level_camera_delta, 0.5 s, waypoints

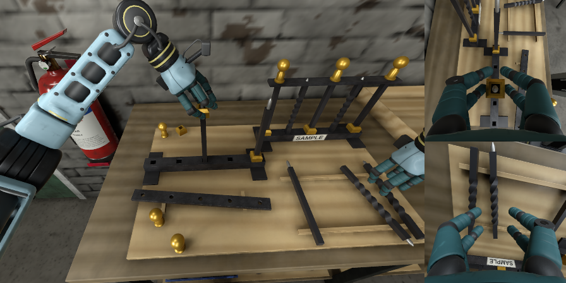R 455 433 265, 0 100 -1, -97 0 -24, 44, tips 19 -30 131, 19 30 131, -19 30 131, -19 -30 131. L -13 283 394, 57 82 4, 7 0 -100, 10, tips 19 15 129, 19 -11 128, -19 -22 131, -19 23 131. Base. Head -3 46. Camera 550, 0 72 69, 100 0 0

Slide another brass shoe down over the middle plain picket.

R500500500500500500501t500500500i500500500m500500500r500500501 L495568500502500470502t500500500i500500501m500512497r500489497 B500500500
